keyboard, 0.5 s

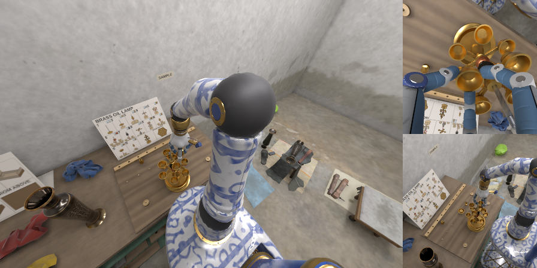R -105 570 377, -11 99 -8, -81 -14 -57, 34, tips 0 -25 146, 22 12 146, -21 12 146. Base. Camera 826, 0 75 66, 100 0 0

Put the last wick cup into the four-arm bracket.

> z10 thumb 0 -14 4 index 14 9 4 middle -15 9 5
